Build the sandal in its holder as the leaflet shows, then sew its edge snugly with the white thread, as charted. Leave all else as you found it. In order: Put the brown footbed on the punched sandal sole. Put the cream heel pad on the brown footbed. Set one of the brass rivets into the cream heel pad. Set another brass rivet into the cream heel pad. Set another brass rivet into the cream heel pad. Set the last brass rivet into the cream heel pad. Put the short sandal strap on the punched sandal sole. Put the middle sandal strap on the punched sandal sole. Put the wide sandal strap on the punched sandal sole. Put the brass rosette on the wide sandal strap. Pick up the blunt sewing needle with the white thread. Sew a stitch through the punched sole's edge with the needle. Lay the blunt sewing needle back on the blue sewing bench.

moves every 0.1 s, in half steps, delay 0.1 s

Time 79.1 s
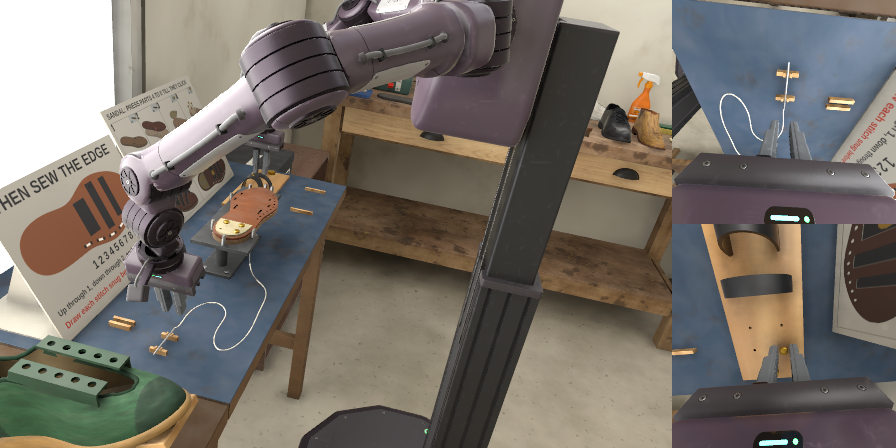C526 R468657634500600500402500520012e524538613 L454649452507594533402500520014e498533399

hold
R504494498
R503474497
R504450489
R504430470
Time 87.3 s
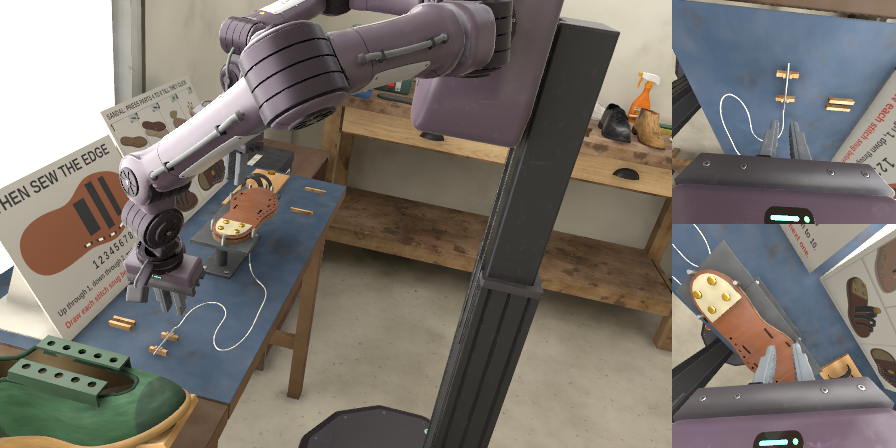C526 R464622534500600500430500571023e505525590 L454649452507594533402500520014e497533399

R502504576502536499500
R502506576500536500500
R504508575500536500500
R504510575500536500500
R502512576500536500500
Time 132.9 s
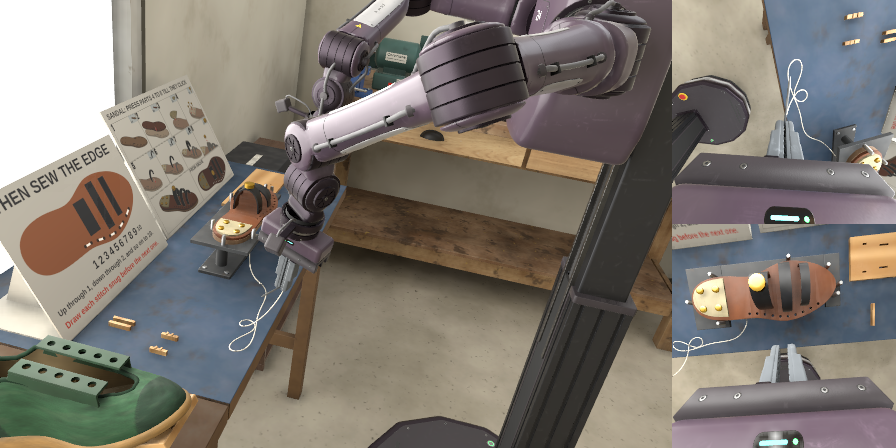C526 R496620526476597505521500598011e547518579 L498636459486597518414479546002e541526394

R485508505502500508500 L506508532486522526500
L505506535486522526500
R503498501 L504508533486522526500
L506508532486522526500
L506508532486522526500e484524527
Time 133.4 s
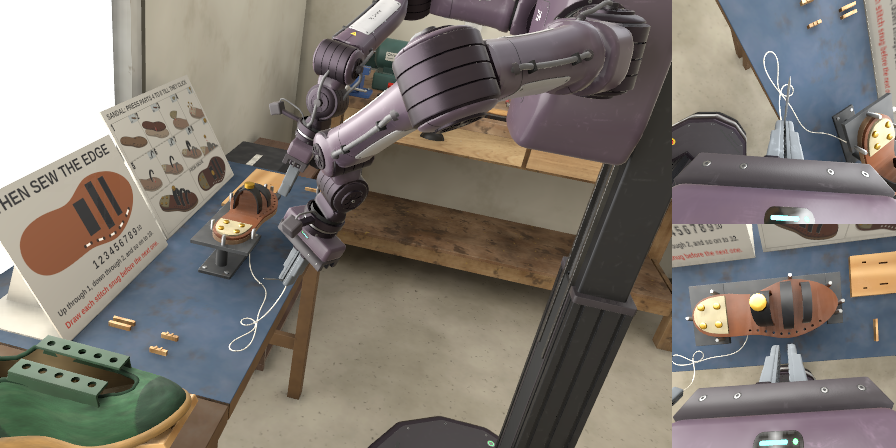C526 R491622527470595506520500598011e546520578 L499639468465593511433467567002e536529400

L504508533486522526500e483524530
L504506533486522526500e487528528
L507506534486524526500e490530527
L507506534486524526500e486522531
L505506535486522526500e481518544
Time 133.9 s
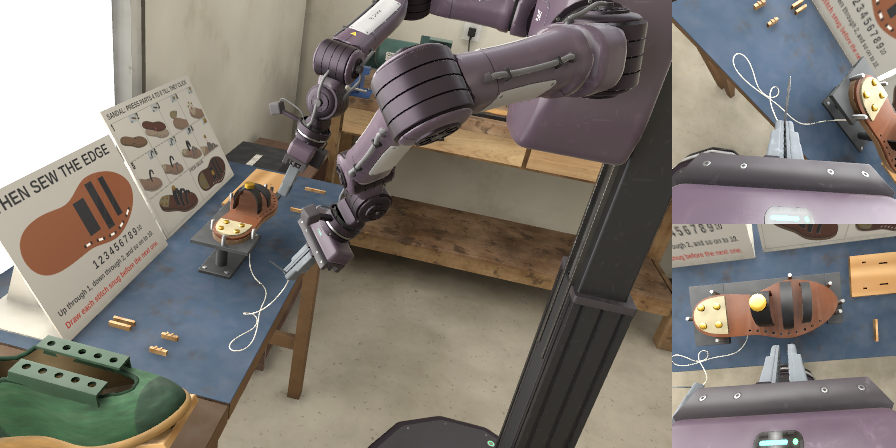C526 R491622527470595506520500598011e546520578 L500641477445583508458464584002e532535407

L506506537487522528500e478516552
L506506537487522528500
L506504537486522526500
L505504535485522525500
L505504531488518521500e485506567
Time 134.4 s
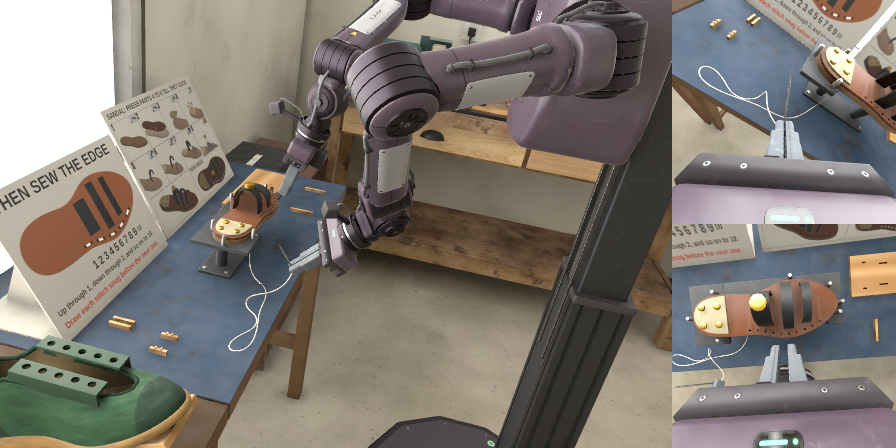C526 R491622527470595506520500598011e546520578 L501643487428568512486469594002e525538423

L507502525491516518500e504534522
L508502523492514517500e517556494
L505504520491514519500e524570495
L504504522490518520500e528574509
R501498502 L504504527489520523500e529570520
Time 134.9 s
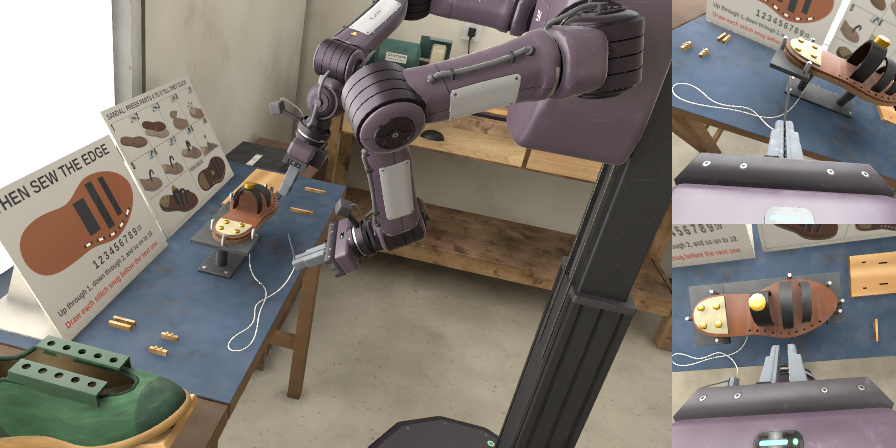C526 R491622527470595506520500598011e546520578 L502645494419556517506478597002e526548431

L502504532488522526500e528564527
L500504533487522528500e529558529
L496504530487522528500e529548524
L490510531487520524500e526540514
L474520539493512514500e527538501
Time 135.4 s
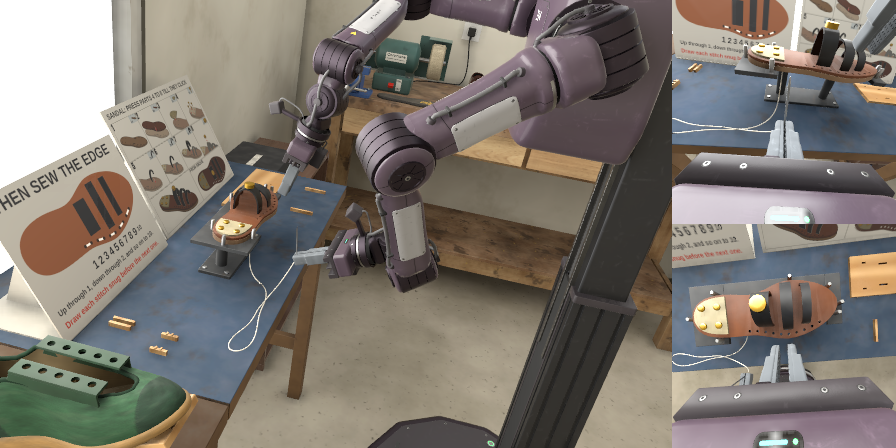C526 R491622527470595506520500598011e546520578 L501646502412539528529495596002e534564438

L459530541498504505500e530536493
L447532533e530532493
L444532526e528528498
L449528519e522524505
L464520512
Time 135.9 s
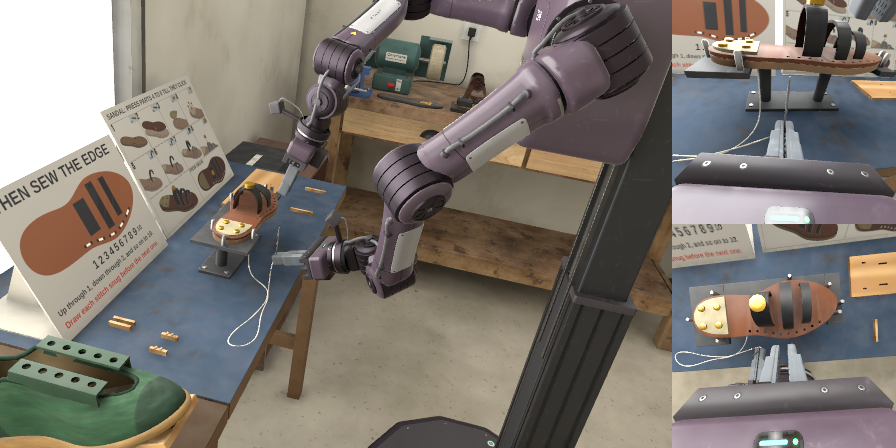C526 R491622527470595506520500598011e546520578 L489654512411534531534500594002e542574439

L483508506
hold
hold
hold
hold
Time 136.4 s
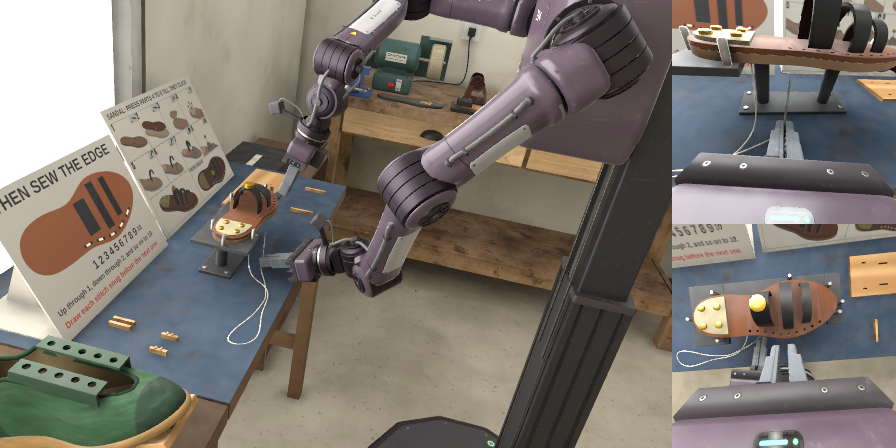C526 R491622527470595506520500598011e546520578 L484657513412534532534500594002e543576440

hold
hold
R504500498
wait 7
R494508478 L493498503
R487520458 L485498505
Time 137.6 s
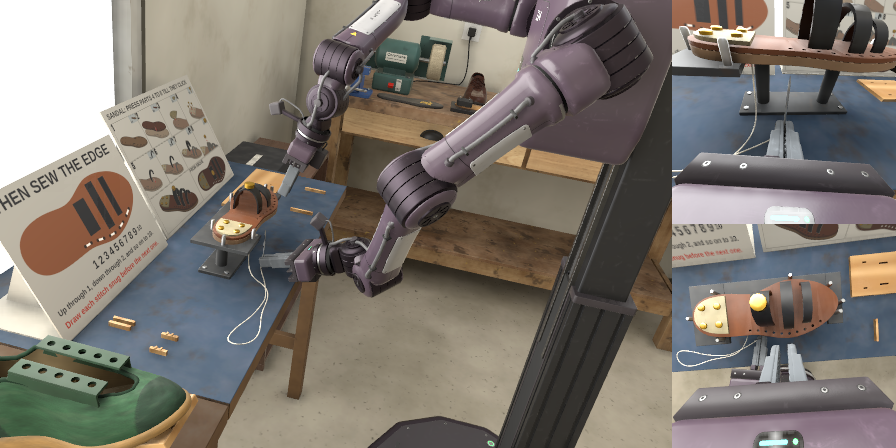C526 R491622527470595506521500598011e546520578 L484657513412535532534500594002e543576440

R486524445 L482498504
R485524448 L484498503
R482520462 L488496503
R478514481 L495496504
R475510494 L502494504
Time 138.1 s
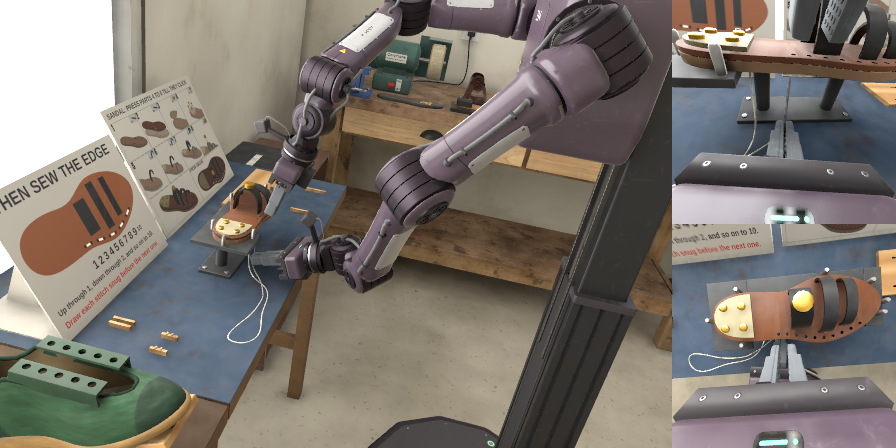C526 R485629514470595506521500598011e544526564 L479657514412534532534500594002e543575441

R476508500 L503492503
R487504501 L502490499
L502488499
L503488501
R503498501 L503488501
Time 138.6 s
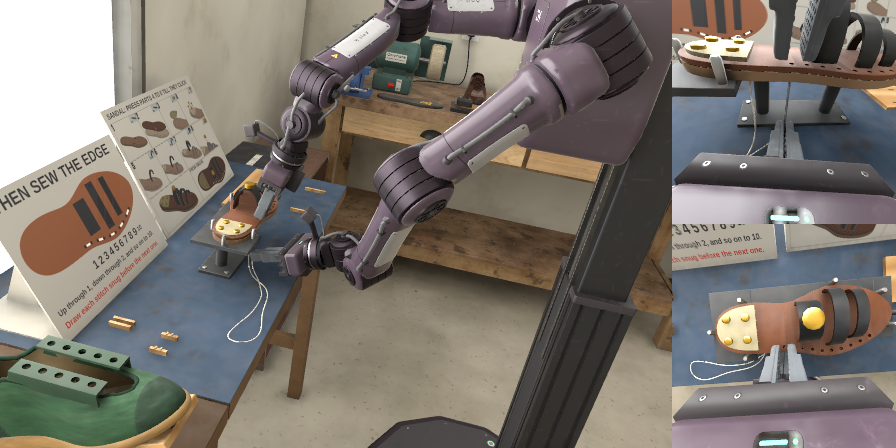C526 R481631514470595506520500598011e544529560 L479655515412535532534500594002e542574440

hold
hold
hold
L503484501
L503472501
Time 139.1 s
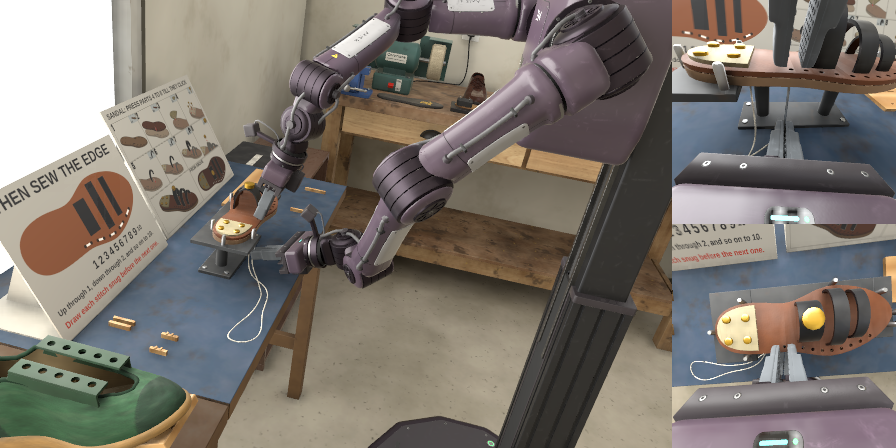C526 R481631514470595506520500598011e544529560 L479654515412535532534500594002e541574439

L503468501
L503470501
L503470501
L503472501
L503482501
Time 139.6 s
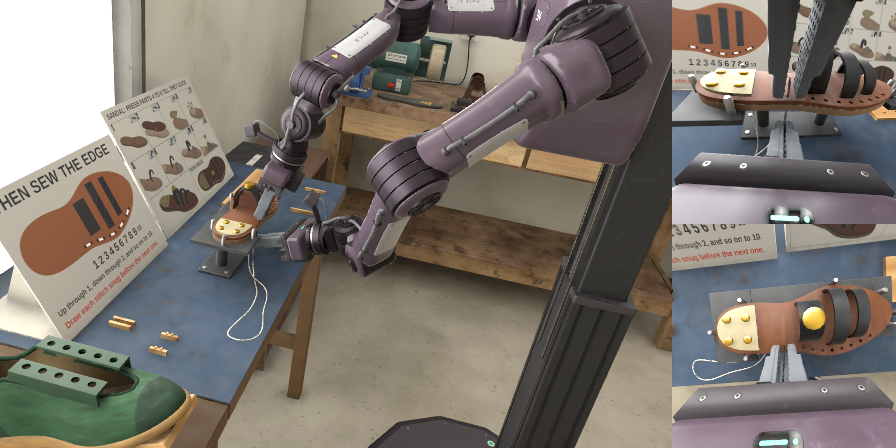C526 R481631514470595506520500598011e544529560 L479646515412535532534500594002e538570435

L502492499501500502500
hold
R503498501500500500490
hold
hold
hold
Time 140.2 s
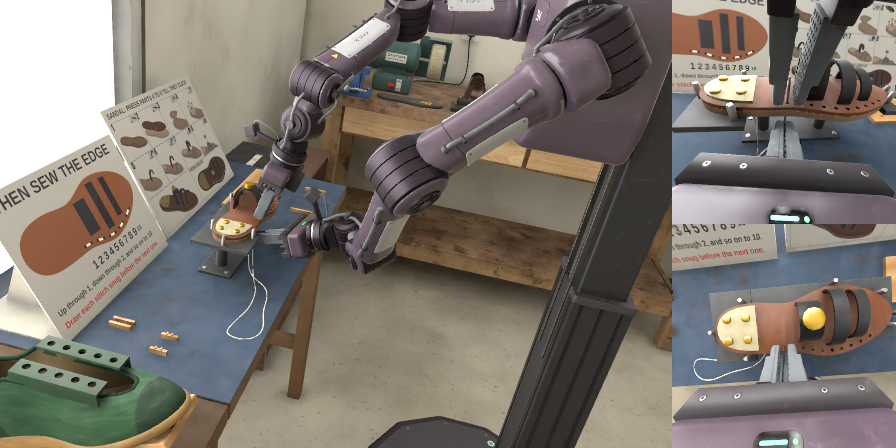C526 R481631514470595506520500598011e544529560 L479644514411534532534500594002e538569434

hold
R503498501
L503498503500500500511
hold
hold
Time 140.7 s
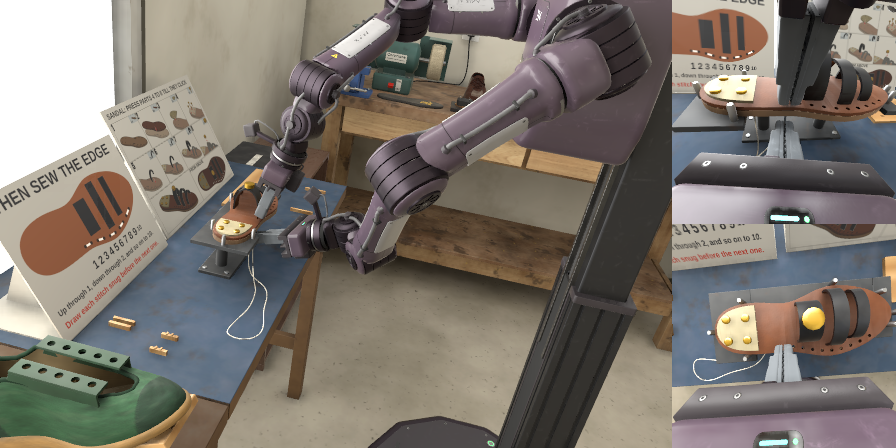C526 R481631514470595506520500598001e543529560 L479644514411534532534500594002e538569435

hold
hold
hold
R503494503 L505498497
R503472503e498480501 L528488489
R503448501 L551478481500502500503
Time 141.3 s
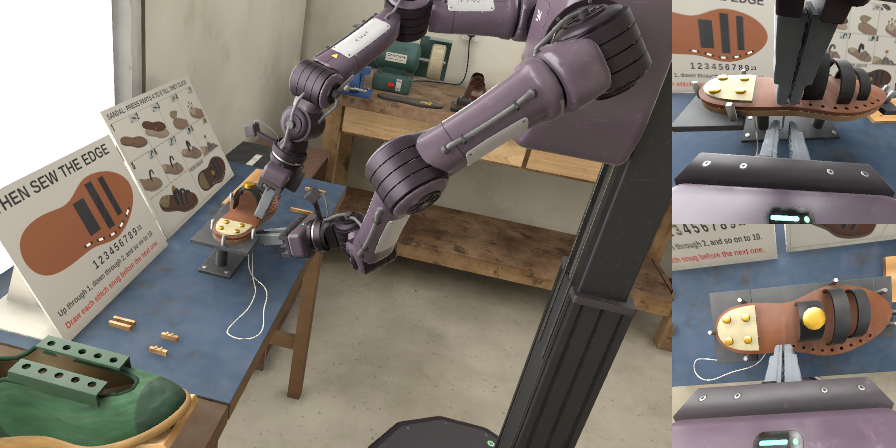C526 R481630514470595506520500598001e543528560 L480644514412534532534500594013e538569434

R504436500 L553474477505508497500e508494455
R505438502498500501500 L543472474514514496508e514492436
R508456503488504499500 L529472473520520495500e510478431
R510476502479508497500 L522476476521524493512e509470430
R511490504470508496500 L520476477523526492500e510466431
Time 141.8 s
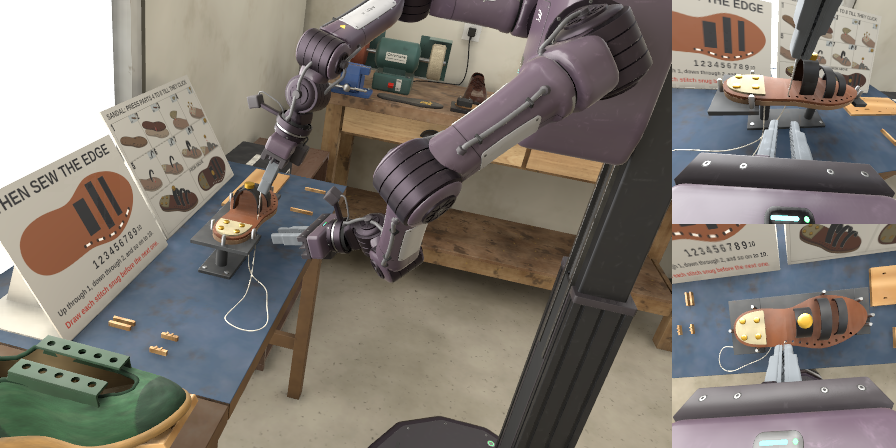C526 R482616514470595503521504598001e544519565 L491638508416534543543490590021e539565421

R513496505465510496500 L520474477523526492505e513466437
R515496504465510496500 L518472483523526492500e512466446
R516498501465510496500 L516472488523526492500e513472457
R513500500465510496500 L514476496524526491500
R512498501463510497500 L510480502524526491500
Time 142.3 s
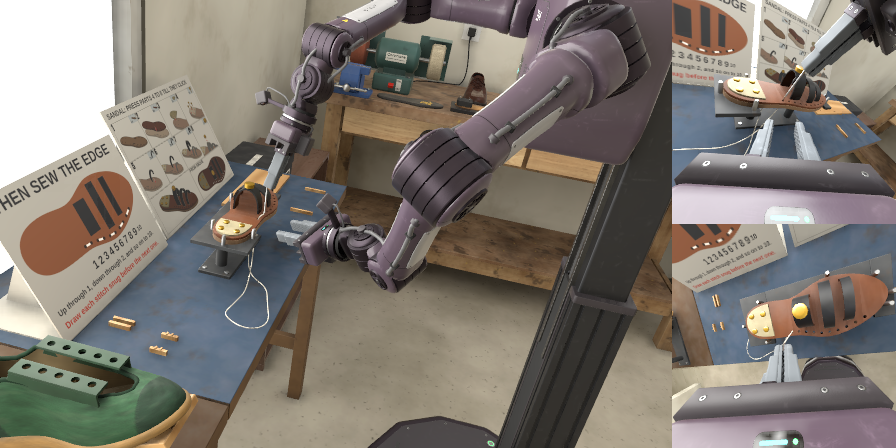C526 R484615514472593476531532590001e549523584 L496631502433528569561468573030e543556404

R512498503463510497500 L507482506523526492500
R513498505465510496500 L509482509523526492500
R515496504465510496500 L507482510524526491500
R512496503463512497500 L507482510524526491500
R512496503463512497500 L508480512523526492500
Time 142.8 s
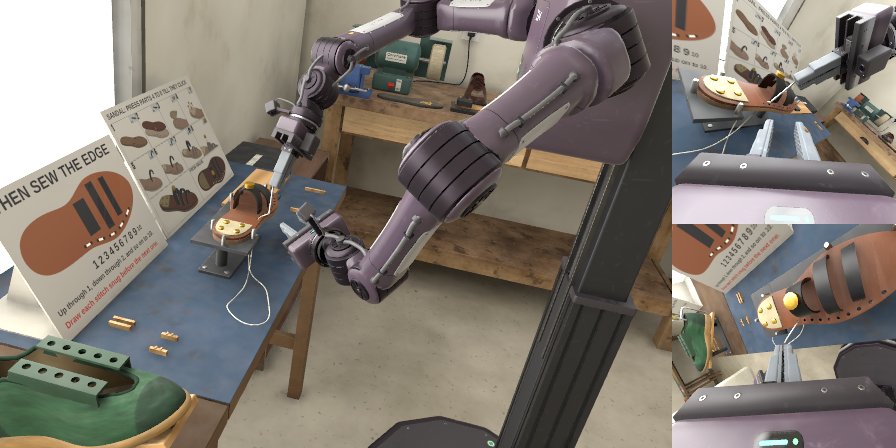C526 R487614514472582450541558571001e558532599 L497626503454515588572448546030e543554402

R513496505465510496500 L508480512523526492500
R512494503465510496500 L508480512524526491500
R512494503465510496500 L506480513524526491500
R513494505463510497500 L505480511523526492500
R511494506463510497500 L507478510523526494500
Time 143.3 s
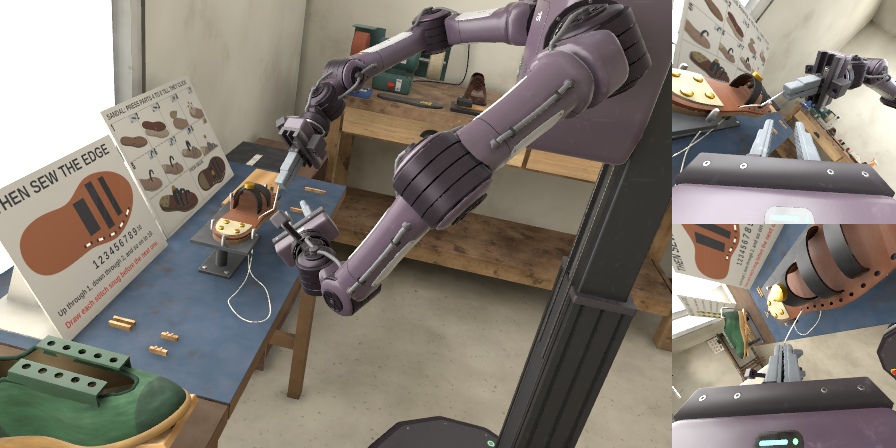C526 R490613515468562429549575543001e569542608 L499621506478497598574435514030e543559407

R511494506466510498500e529530511 L508478512525526493500
R511492506466510498500 L507480510523524492500
R513494505465510496500 L506490504513514494500
R511494506463512497500 L504496500
R512492508463512497500
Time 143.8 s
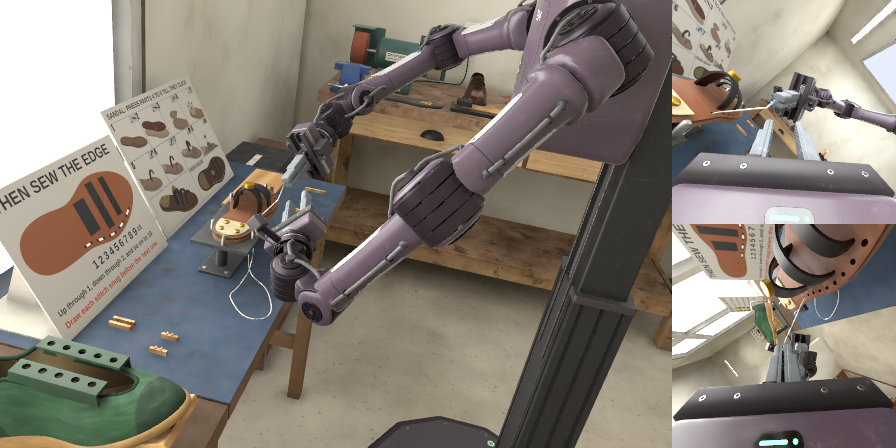C526 R493612517462537415554583511001e578551612 L500617509498479598569429486030e546570416

R511492506468510497500 L500496500
R506496504479506499500 L488490503
L474482506
L468480506
L472482506
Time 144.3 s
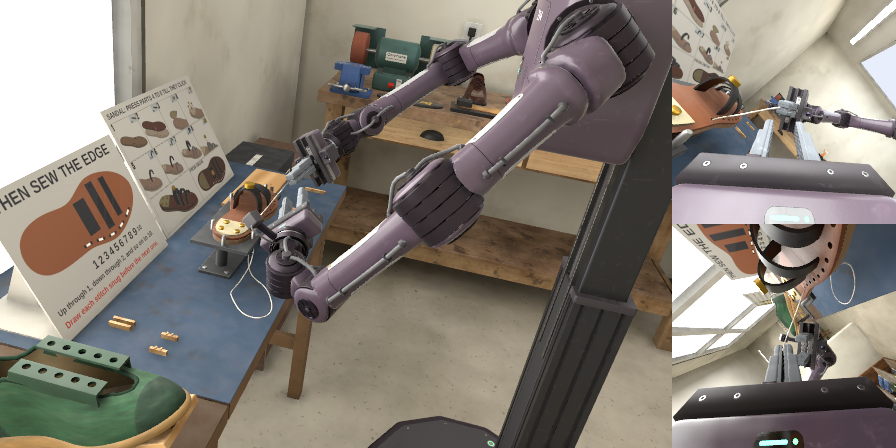C526 R494611518456518412556582488001e585558612 L497615509498478598569429485030e545570417

L485488505
hold
hold
L504498498500500500486
hold
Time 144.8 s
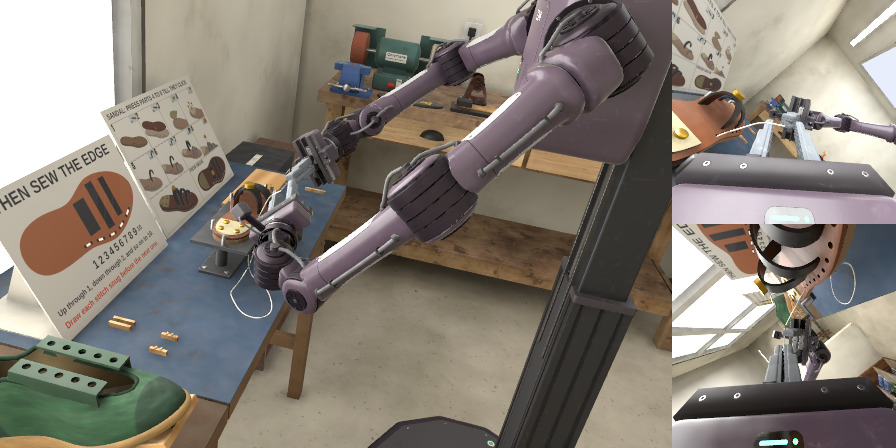C526 R494611518456518412556582488001e585558612 L493613510498478598569429485030e544569418

hold
hold
hold
hold
L503496501500500500485
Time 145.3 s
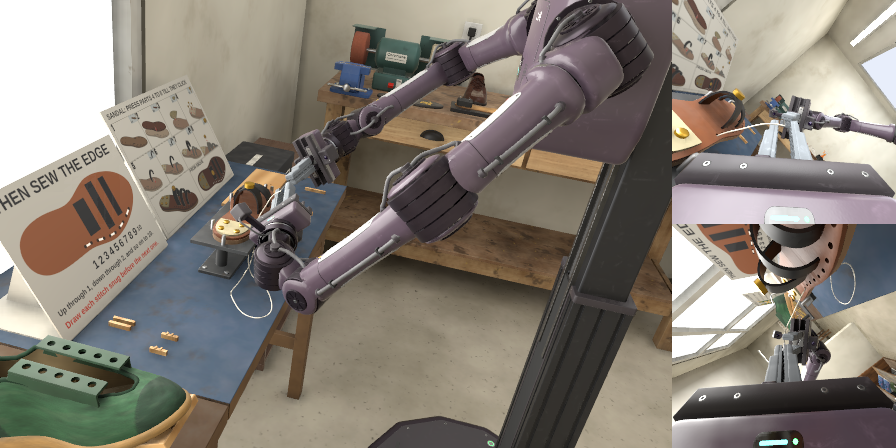C526 R494611518456518412556582488001e585558612 L493613510498478598569429485016e544570418

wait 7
L504498498
hold
hold
hold
R503498501500500500511
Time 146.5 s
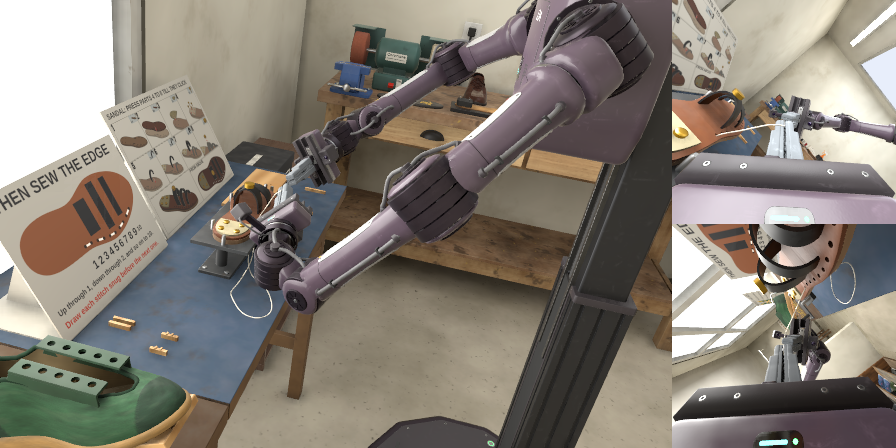C526 R494611518456517412556582488001e585558612 L493612510498478598569429485001e544569418

hold
hold
hold
L502498499
R502498499
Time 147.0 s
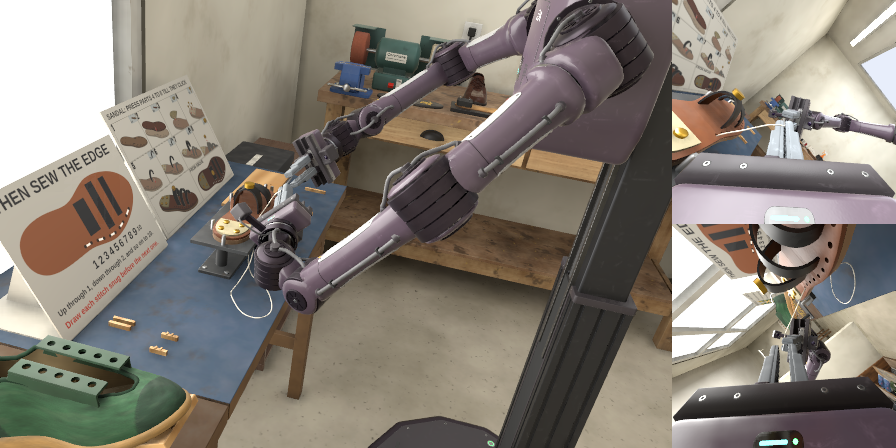C526 R494611518456517412556582488012e585558612 L493612510498478598569429485001e544569418

R512498501 L501498482
R528498509 L500498452
R535504513506500504500 L505498425497498499500
R529510511513502509500 L520500409496496495500
R518514509521502512500 L532504402495496494500e522476443
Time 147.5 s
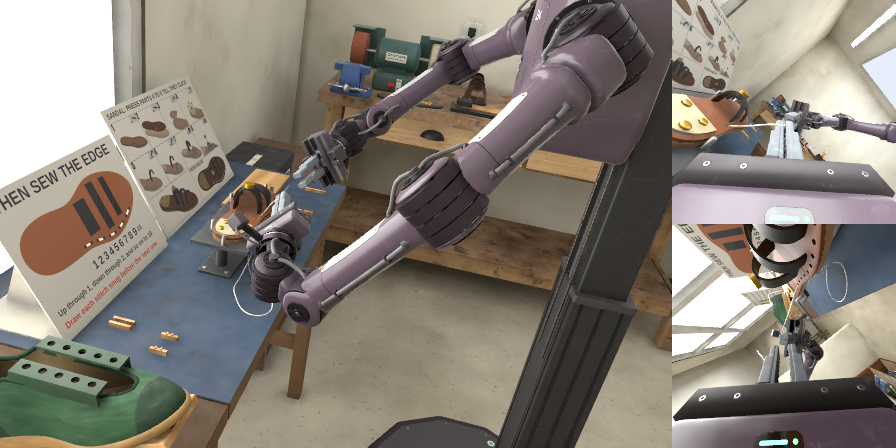C526 R499612520455519413554583491012e588557614 L493613498497480598569428487001e546568413

R509516509527502516500 L537504399492496493500
R502518510531502519500 L537504399491494491500
R502520510533504518500 L538504401491494491500
R501518511533504518500 L540506402491494491500
R501520511533502518500 L540504400491494491500
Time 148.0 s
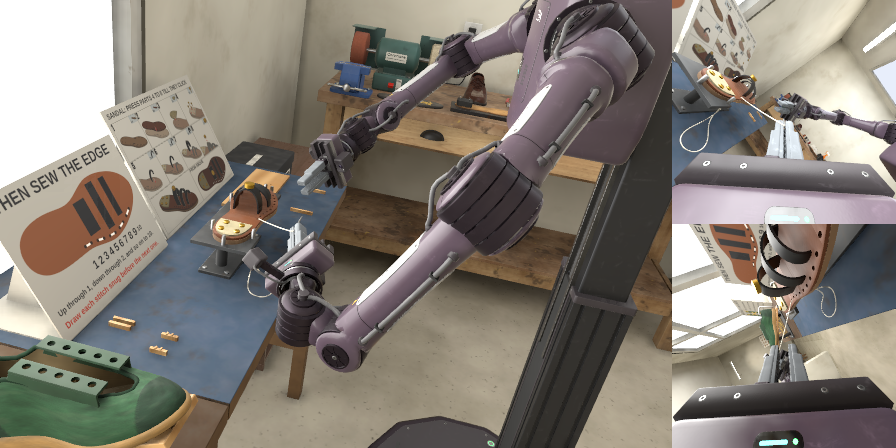C526 R501617523449535422541590513012e589553617 L502615470490488599563422497001e554559395

R500520509531502519500 L540504402491496491500
R499518512531504519500e490494498 L539506403491496491500
R499518512531504519500e490494498 L539506403490494492500e548486467
R499518512531504519500 L540506402490494492500e556486468
R501518511533504518500 L540504402491494491500e557494476
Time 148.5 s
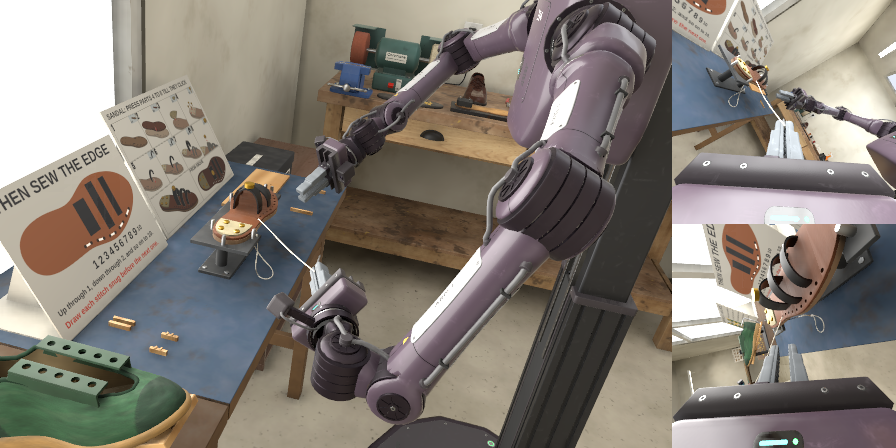C526 R500623525439547436525588540012e588551618 L512616442484499599556417508001e566552383

R501518513533504518500 L540506400491494491500e558502482
R498516514531502519500 L538506401491494491500e557512489
R499518512530502517500 L537506404491494491500e556520496
R499516512530504517500 L539506403491494491500e556518498
R501516511531504519500 L540506400491494491500e555516501
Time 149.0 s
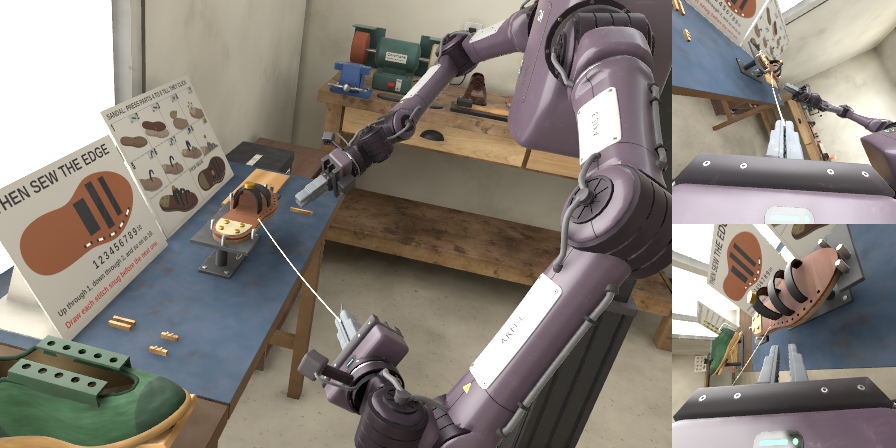C526 R499628528429552453513575564012e587553616 L523619414479509597547414519001e582552378

R499516512531504519500 L540504402492494493500
R499516512533504518500 L539504405492494493500
R496514511533504518500 L533504414492494493500
R495514509531502519500 L526502433493496494500e506500499
R495514509531502519500 L518502454e499496498
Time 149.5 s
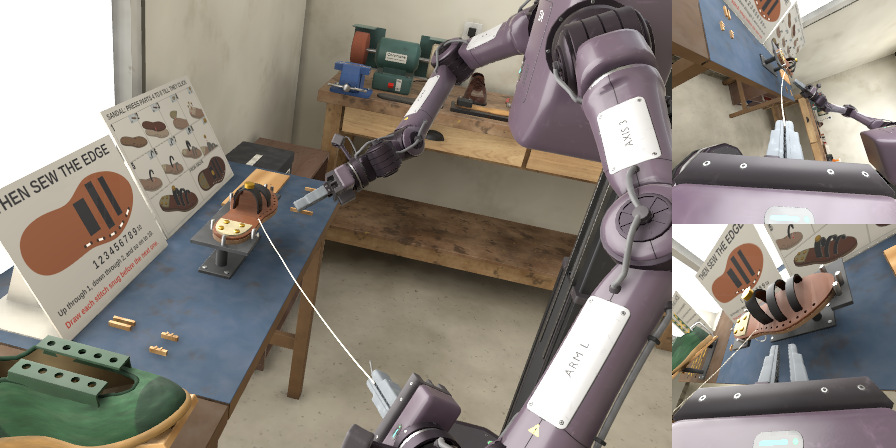C526 R498632531419551471504554584012e584557612 L533620387474519595538412528001e594556379

R494516507531504519500 L512498473
R491518504531504519500 L508496488
R487518501532504521500
R485516500532504521500
R486516498533504518500
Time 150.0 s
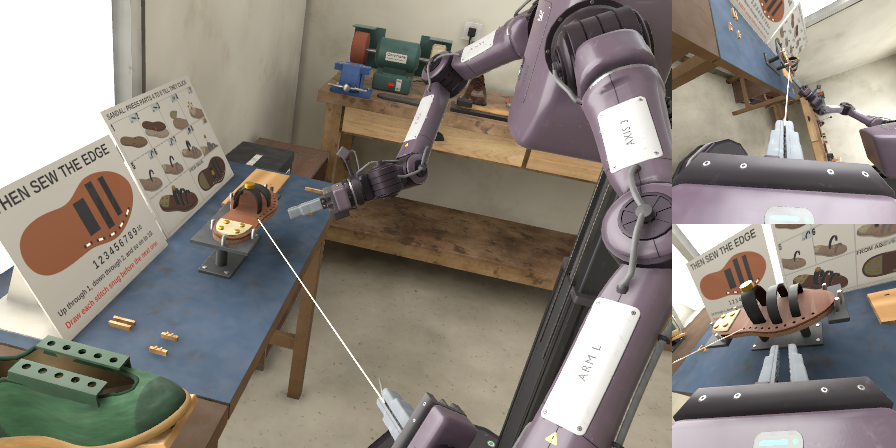C526 R495637532410542488499526596012e578564603 L535620382474520595538412529001e594556379

R483516497533504518500
R482518495531504519500
R488512497523502516500
hold
R503500501503500501500
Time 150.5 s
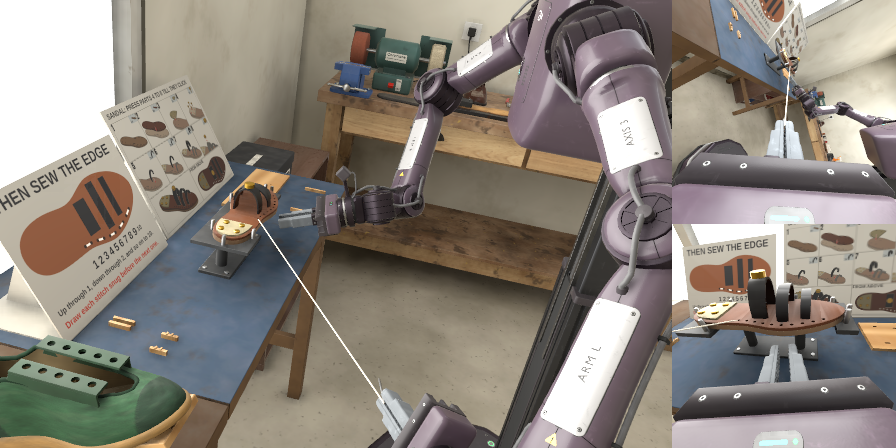C526 R490641531404529499499500600012e573572588 L534621382474520595538412529001e594555379

hold
hold
hold
hold
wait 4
Le496512506
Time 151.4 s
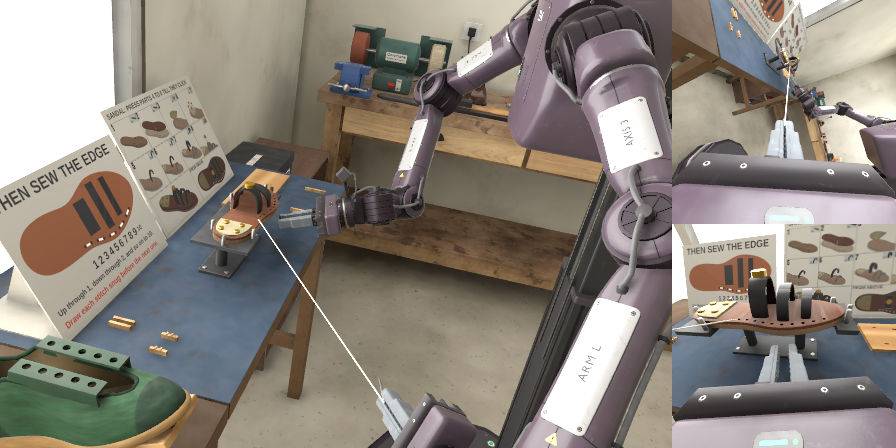C526 R490642531404529499499500600012e573573588 L535621382474520595538412529001e594555379

L500498504497500499500e495514509
L491498524491500500500e496488495
L486496546487500501500e491458480
L487496548487500501500e480456481
L489496543491500500500e467462487
